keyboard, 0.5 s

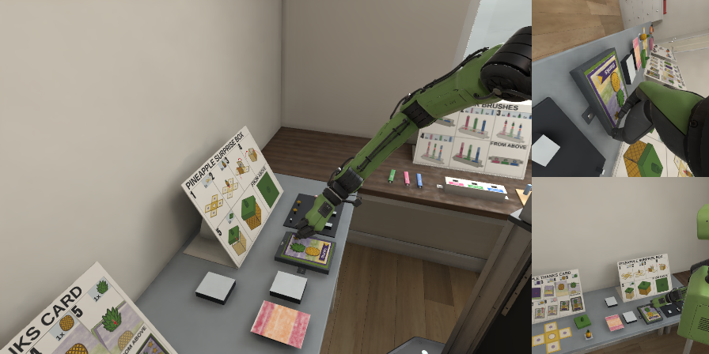R 97 688 768, -61 74 28, -35 6 -94, 12, tips 15 27 124, 15 64 125, 6 44 74, -10 40 66. Camera 728, -1 53 85, 100 2 0

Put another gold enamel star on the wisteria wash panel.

> a1 r23 w62 k6 q6 l2 z5 index 1 -3 0
